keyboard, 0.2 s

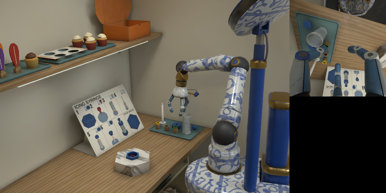R 157 771 1831, -10 99 -3, -77 -9 -63, 61, tips 0 -38 147, 33 19 147, -33 19 147. Camera 940, -2 35 94, 100 4 0

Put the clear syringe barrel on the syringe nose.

> d26 r1 w30 i1 q8 l3
